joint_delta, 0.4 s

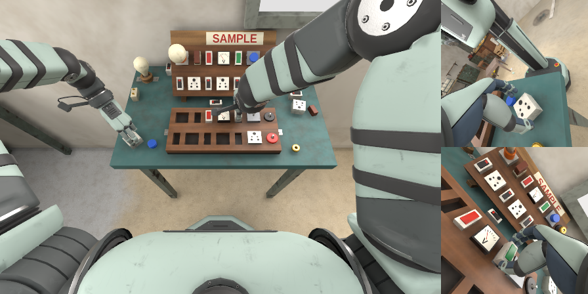R joints 139 -9 27 114 25 11 19, 505 -58 66, 0 0 -100, 100 0 0, 38, tips 13 14 105, 20 65 105, 5 65 105, -8 36 47. L joints 128 33 12 89 24 -69 -165, 426 299 48, 0 -1 -100, 69 73 -1, 59, tips 12 -3 104, 20 -75 105, 6 -75 105, -8 -34 55. Torso joints 659. Base. Head 0 63. Camera 118 2 572, 45 0 -89, 0 -100 0

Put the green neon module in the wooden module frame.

R500502498504499504499486t502525494i499487498m500488497r500500500 L500500504502500502504500t500500500i500500500m500500500r500500499 B500500500
